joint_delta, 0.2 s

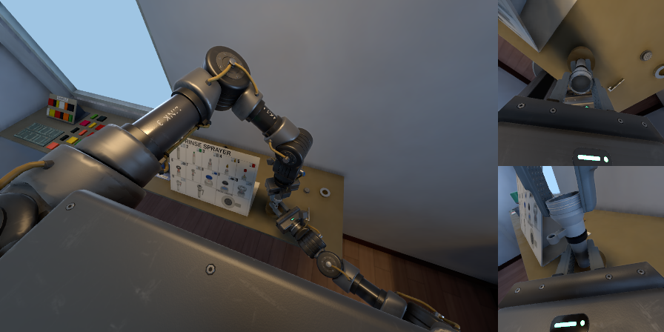R joints 15 26 -73 93 15 1 -154, 432 18 916, 59 79 -17, 80 -60 0, 24. L joints 94 -4 -124 100 -55 -1 45, 429 14 992, -1 0 -100, 54 -84 0, 41. Torso joints 915. Camera 119 25 1601, 55 20 -81, 34 -94 0

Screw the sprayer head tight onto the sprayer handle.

R500499499497500502500477 L512492477508528498219491 T502
